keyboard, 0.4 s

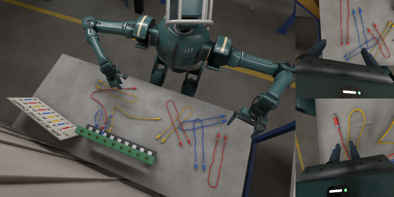R -211 1053 561, 19 98 0, -3 1 -100, 28. L 426 897 227, -18 93 -31, -84 1 54, 110. Base. Camera 1935, -3 91 40, 100 3 0

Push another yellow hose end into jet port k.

R> d68 r14 s70 q1 l8
